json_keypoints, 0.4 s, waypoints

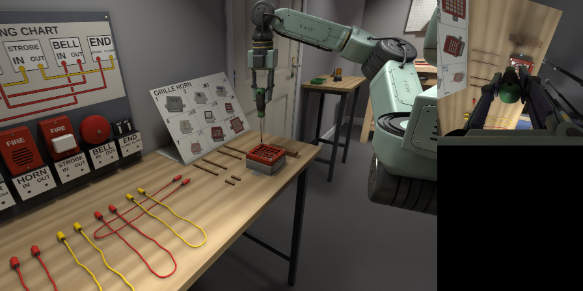R 693 -111 235, 0 0 -100, -91 -42 0, 31. Base. Camera 131 483 449, 73 -52 -44, -60 -80 -6
{"arm": {"points": [693.1, -110.9, 355.3, 716.3, -100.1, 235.3, 670.2, -121.7, 235.2]}, "base": [0.0, 0.0, 0.000]}

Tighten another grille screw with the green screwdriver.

{"arm": {"points": [692.9, -108.6, 355.5, 696.8, -88.2, 235.5, 689.3, -129.4, 235.6]}, "base": [-0.1, 0.3, 0.000]}
